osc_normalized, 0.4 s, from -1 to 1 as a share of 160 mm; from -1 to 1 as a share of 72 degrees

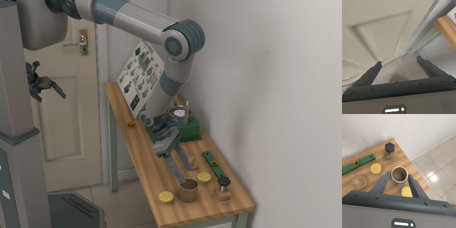R 136 -679 102, 14 -53 -84, -97 -25 0, 65. L 317 284 -11, 58 6 -81, 47 -84 27, 128. Base. Camera -865 -1281 1059, 71 48 -52, 59 -81 5

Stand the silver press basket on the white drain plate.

[0.001, -0.048, -0.123, 0.000, 0.000, 0.000, -0.44, 0.000, 0.000, 0.000, 0.000, 0.000, 0.000, -1.00, 0.000, 0.000, 0.000]
